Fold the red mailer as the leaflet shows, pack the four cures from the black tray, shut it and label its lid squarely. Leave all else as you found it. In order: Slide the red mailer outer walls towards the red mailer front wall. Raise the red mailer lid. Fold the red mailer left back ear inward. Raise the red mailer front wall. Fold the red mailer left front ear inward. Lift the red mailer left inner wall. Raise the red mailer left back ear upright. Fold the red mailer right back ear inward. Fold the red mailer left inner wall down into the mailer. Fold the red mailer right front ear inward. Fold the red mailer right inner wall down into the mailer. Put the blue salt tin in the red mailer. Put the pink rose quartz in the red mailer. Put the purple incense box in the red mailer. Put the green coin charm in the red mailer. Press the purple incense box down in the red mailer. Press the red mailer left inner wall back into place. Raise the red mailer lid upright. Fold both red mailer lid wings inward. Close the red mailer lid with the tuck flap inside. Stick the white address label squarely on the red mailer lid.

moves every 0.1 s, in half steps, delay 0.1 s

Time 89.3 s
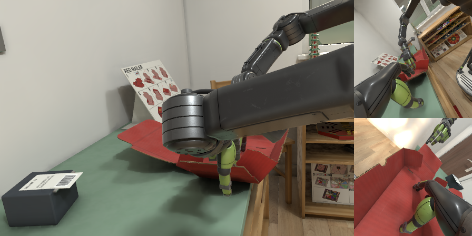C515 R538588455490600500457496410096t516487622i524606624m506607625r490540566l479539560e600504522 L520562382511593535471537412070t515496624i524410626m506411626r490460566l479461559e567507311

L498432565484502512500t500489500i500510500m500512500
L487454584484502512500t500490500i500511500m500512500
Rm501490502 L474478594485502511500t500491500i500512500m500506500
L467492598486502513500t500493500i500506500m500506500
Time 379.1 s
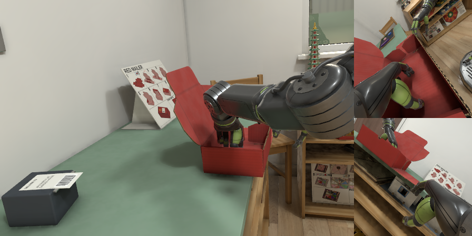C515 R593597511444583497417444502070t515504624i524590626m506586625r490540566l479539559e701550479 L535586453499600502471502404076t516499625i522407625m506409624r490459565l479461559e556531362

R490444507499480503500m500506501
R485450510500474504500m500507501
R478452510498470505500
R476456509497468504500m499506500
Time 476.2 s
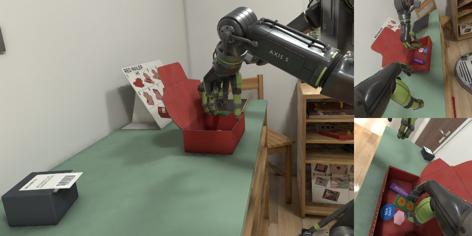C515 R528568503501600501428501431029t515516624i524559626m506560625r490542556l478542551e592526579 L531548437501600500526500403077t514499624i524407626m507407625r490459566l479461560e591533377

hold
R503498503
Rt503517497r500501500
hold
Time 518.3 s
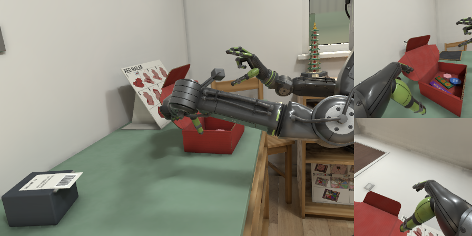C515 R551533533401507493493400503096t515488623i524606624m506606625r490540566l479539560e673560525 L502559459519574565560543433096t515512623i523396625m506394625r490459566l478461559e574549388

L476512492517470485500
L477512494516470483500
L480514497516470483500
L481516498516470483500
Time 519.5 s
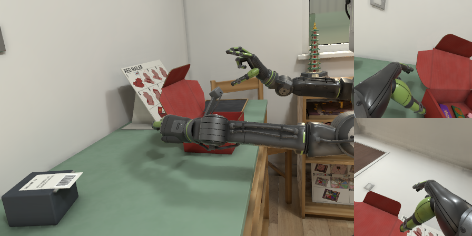C515 R551533534401507493493400503096t515488623i524606624m506606625r490540566l479539560e673560525 L496569469499549587593533483096t515512623i523396625m506394625r490459566l478461559e590559398

hold
hold
hold
R502498499
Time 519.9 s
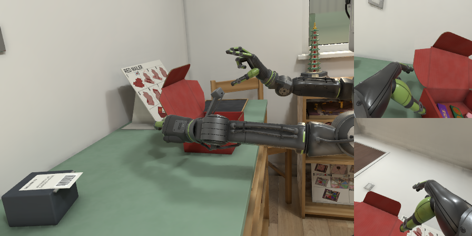C515 R551533534401507493493400503096t515488623i524606624m506606625r490540566l479539560e673560525 L496569469498549587593533483096t515512623i523396625m506394625r490459566l478461559e590559398

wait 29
R501498502500502500500
R497500508497504499500
R491506522493506495500
R485514541488510490500e489500505
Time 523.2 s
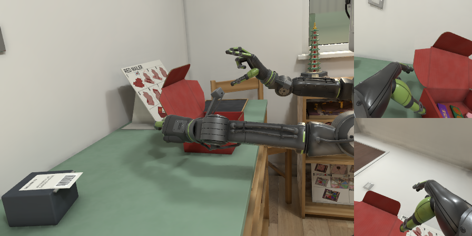C515 R551534535400508494492400504096t515488623i524606624m506606625r490540566l479539560e672561524 L496569469498549587593533483096t515512623i523396625m506394625r490459566l478461559e590559398

R478522558481516485500e486500512
R472532573477518481500e481502512
R470542581474520475500e477502512
R471552584469520471500e474500511
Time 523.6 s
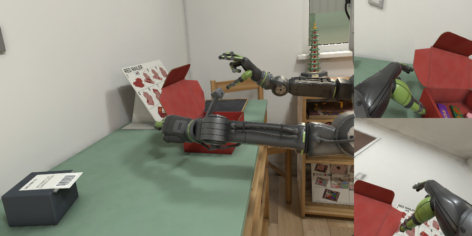C515 R545540549402520503481404520096t515488623i524606624m506606625r490540566l479539560e668561527 L496569469498549587593533483096t515512623i523396625m506394625r490459566l478461559e590559398

R471562580465516466500e471498513
R472570573463510463500
R474570558461504464500
R478568540459498465500e464498514
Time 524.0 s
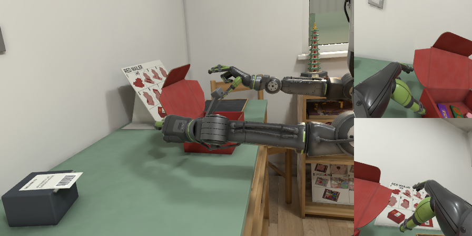C515 R538558567412547502460423549096t515488623i524606624m506606625r490540566l479539560e662560531 L496569469498549587593533483096t515512623i523396625m506394625r490459566l478461559e590559398

R481560523459490467500e463498512
R483546502461480473500e463496512
R486530489462476479500e464494514
R489516479465472484500e466494513
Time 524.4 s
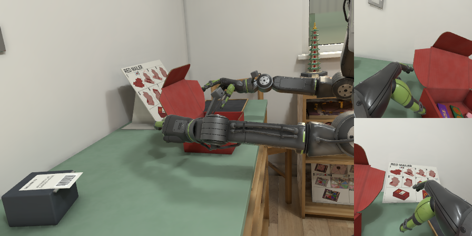C515 R535568568423561479442447562096t515488623i524606624m506606625r490540566l479539560e654559535 L496569469498549587593533483096t515512623i523396625m506394625r490459566l478461559e591559398

R493500474468472490500e471494513
R496488471471472497500e473492514
R498480474477472503500e478492514
R500476478482476505500e481494512
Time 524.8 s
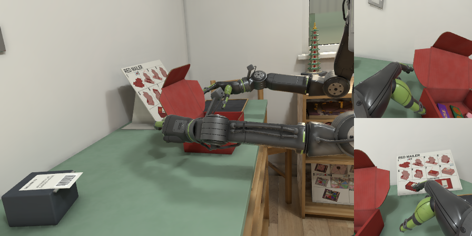C515 R534568561434556450427465558096t515488623i524606624m506606625r490540566l479539560e649557537 L496569469498549587593533483096t515512623i523396625m506394625r490459566l478461559e591559398

R503476483487482505500e485494510
R503482487490488503500e490496507
R501490493496492502500
R503496496
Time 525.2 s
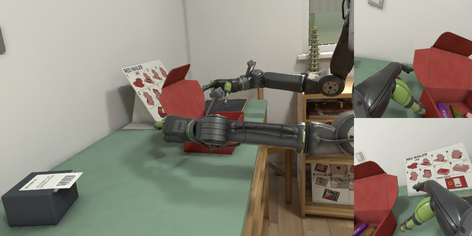C515 R534564558439549438421467552096t515488623i524606624m506606625r490540566l479539560e647557539 L496569469498549587593533483096t515512623i523396625m506394625r490459566l478461559e591559398

R502496499500500500500
hold
hold
hold
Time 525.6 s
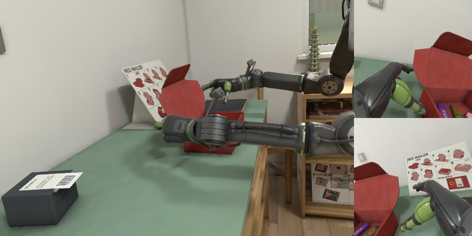C515 R534564558439549437421467551096t515488623i524606624m506606625r490540566l479539560e647557539 L496569469498549587593533483096t515512623i523396625m506394625r490459566l478461559e591559398

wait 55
R495508482 L505498502
R490518463 L507500505e500498491
R487522453501502502500 L510500506500498500500e499498485
R485518454 L509500504e503498487
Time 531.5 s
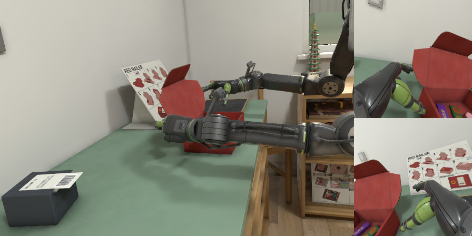C515 R532567552439549438421467551096t515488623i524606624m506606625r490540566l479539560e646558535 L497569470498549587593533484096t515512623i523396625m506394625r490459566l478461559e591559396

R486514451 L510500506e504502495
R487510453e500506482 L509498509501498502500e505502502
R490506458e505502497 L511498517
R493500468501502502500e505500497 L514496522502498504500
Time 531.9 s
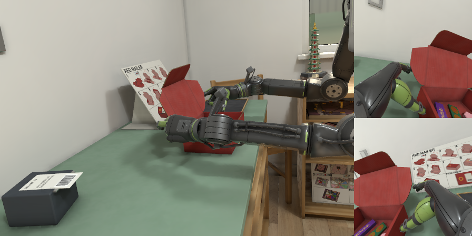C515 R529570543439549438421467552096t515488623i524606624m506606625r490540566l479539560e646559531 L499569472497549587593534485096t515512623i523396625m506394625r490459566l478461559e592559396

R502494481506508512500e516506487 L514494513503494514500e515504494
R510488488515514524500t501500500e527508482 L517490503504488525500i501498499e528508488
R514488488521516528500t503501501e529510474 L520488499503484532500t504500500i501497499e538512496
R513488486524514528500t504501501e524510468 L521488501500486536500t505500501e539512507
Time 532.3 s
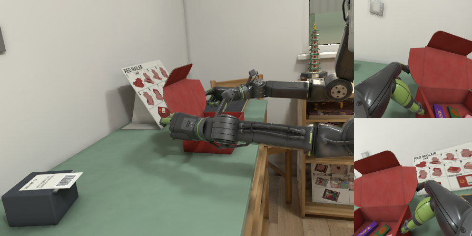C515 R529568541430546446429454553096t512487622i523606624m506606625r490540566l479539560e651561529 L500568473485547587589545491096t511512623i523397625m506394625r490459566l478461559e597560395

R511488486527512527500t505501501e516510460 L518488504499488537500t506500500e544514529
R510488484528512524500t506501501e505512444 L517488507497488538500t506501500i501498499e549516551
R509486482530510523500e498512431 L520488508492490538500t507500500e547512552
R509488478532510519500t507501501i501500500e498510438 L522488511490492537500e542508551
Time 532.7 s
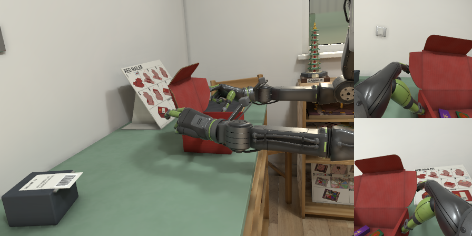C515 R532566540418543461442433547096t512487623i523606624m506606625r490540566l479539560e654563520 L503565472466543584574567496096t512512622i523395624m506394625r490459566l478461559e606563401

R506488477536508518500e496506444 L521488514487492536500t507500500e537506546
R506490477535508516500t508501501e497504454 L521490514484492535500t507500500e531504534
R502490474537506510500e501502472 L520490517478494532500t509500500i502495498e519502515
R498492474538504503500t508501501e501502479 L517492520475496526500t508499500e506500495
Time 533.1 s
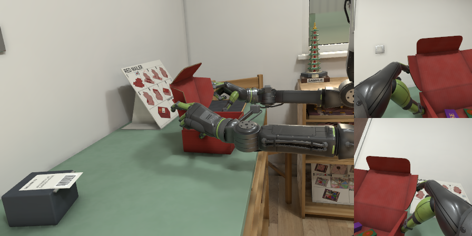C515 R533564537413543477452418530096t514488623i523606624m506606625r490540566l479539560e655564514 L506564473451543576556582489096t514512622i523397625m506394625r490459566l478461559e611563405

R495494473537502497500i502500500e502500490 L516496523471500522500i502494498e495500478
R493498472534500492500 L515498524469502518500t507497501e476494454
R492502475528498488500i504500500 L513498525472502512500t505498501i504496498e448484425
R491504478520498487500 L510498524476502506500t507498500e407464393
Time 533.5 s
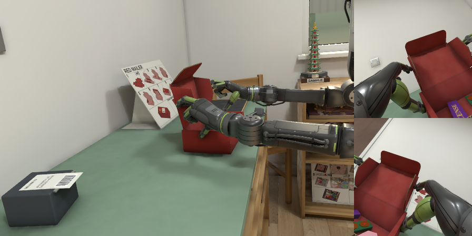C515 R532564534415551491448415509096t515488623i522607624m506606625r490540566l479539560e657563518 L507563476443551565544585471096t516510623i521392623m506394625r490459566l478461559e605562394

R491506482516498487500i503498500 L508502520480502501500t505498500i504499499e380440389
R488502481517498485500i503498501 L506508515477502498500e372424413
R486502482517500480500t508500500i502498501e473508456 L503512514473500496500t506498501i503498499e377416444
R483506484517502476500e462506443 L498516514469498491500t506498501i502498499
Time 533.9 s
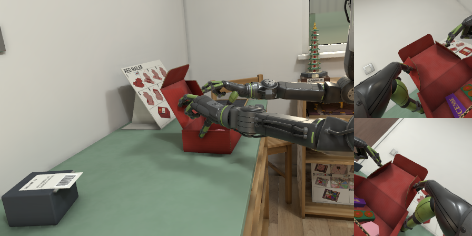C515 R531565532421561498439421497096t513488623i525606624m506606625r490540566l479539560e655563519 L508563479443560556542580457096t513510622i525394624m506394625r490459566l478461559e579547375

R482512487516502469500t510501501e455502451 L497518515466498486500
R484512490510502468500t511502501e457498468 L496516513467498483500t504499500
R491510496505502479500i500498500e474498484 L499512507478500489500t506499500i500497499
R499506498500502496500e497500499 L501502502495500498500t505499500
